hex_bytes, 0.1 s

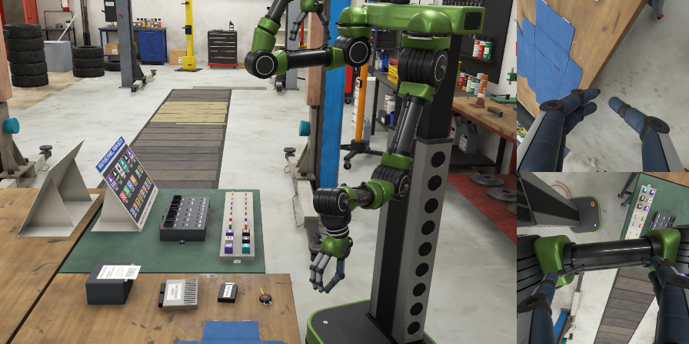R 199 146 1942, 0 100 0, -94 0 -34, 126, tips 0 -75 146, 12 74 147, -12 74 147. L 189 746 1178, -31 88 -38, 78 46 43, 15, tips 0 17 145, 12 -15 147, -12 -15 147. Base. Camera 1647, 1 33 94, 100 -2 0

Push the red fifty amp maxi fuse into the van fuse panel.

7FB8148048077FE8000008008008008008008008008008008067F8809800800800E088008008008008008008008008009087CD792
